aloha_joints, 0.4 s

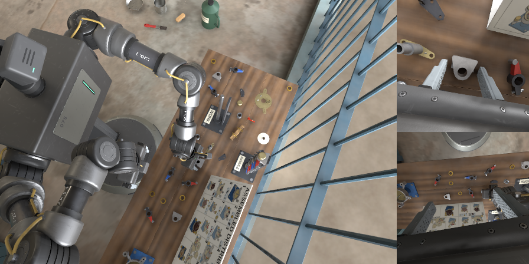R joints 133 20 -103 131 -64 32 -156, 368 -121 1131, 0 0 -100, 0 100 0, 110. L joints 87 -5 -126 86 -51 -18 -9, 532 3 776, 30 -5 -95, -16 -99 0, 58. Torso joints 744. Base. Camera 587 -173 2016, -7 24 -97, 96 29 0
[1.515, -0.079, -2.206, 1.494, -0.888, -0.319, -0.156, 0.53, 2.327, 0.349, -1.794, 2.286, -1.116, 0.560, -2.724, 1.00, 0.744, 0.000, 0.000, 0.000]

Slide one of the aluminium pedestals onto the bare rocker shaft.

[1.513, -0.079, -2.208, 1.488, -0.885, -0.319, -0.162, 0.28, 2.327, 0.349, -1.794, 2.286, -1.116, 0.560, -2.724, 1.00, 0.744, 0.000, 0.000, 0.000]
